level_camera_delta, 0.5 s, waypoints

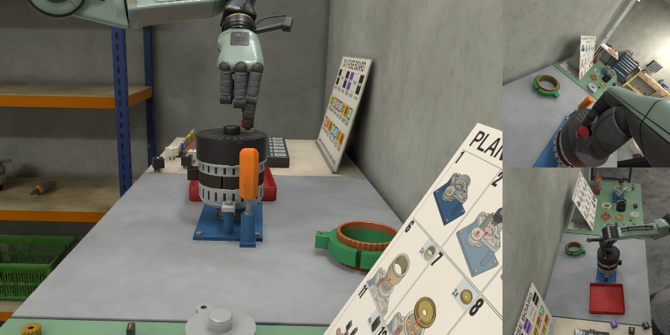R -4 128 877, 0 100 0, 0 0 -100, 12, tips 18 33 149, 21 77 150, 8 52 89, -13 49 79. Base. Camera 323, 0 25 97, 100 -2 0

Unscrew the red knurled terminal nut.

R500500500500421500488t502518496i502485496m500500493r500500495 B500500500
